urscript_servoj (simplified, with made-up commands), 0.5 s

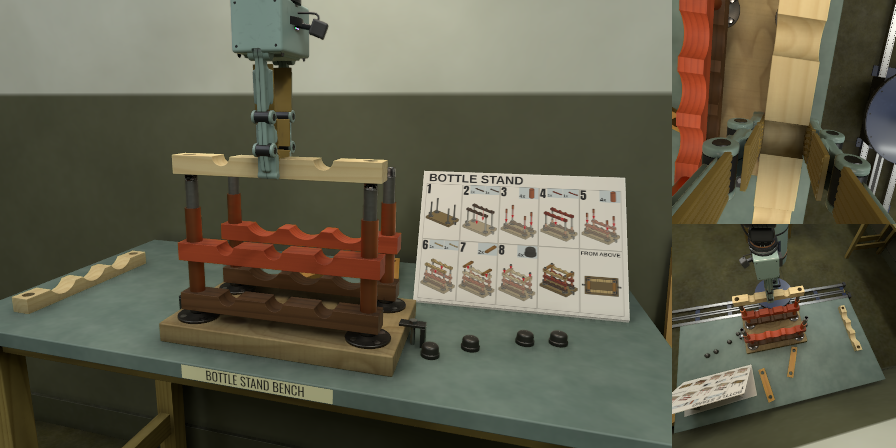R joints 10 31 118 0 31 80, 674 -111 323, 0 0 -100, -100 0 0, 40. Torso joints 238. Base. Camera -90 -447 412, 93 28 -23, 29 -96 0
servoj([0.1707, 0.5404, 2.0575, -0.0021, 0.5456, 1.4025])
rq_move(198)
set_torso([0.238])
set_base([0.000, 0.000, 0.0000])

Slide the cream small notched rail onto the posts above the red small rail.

servoj([0.1708, 0.5544, 2.0642, -0.0021, 0.5232, 1.4025])
rq_move(213)
set_base([0.000, 0.000, -0.0001])
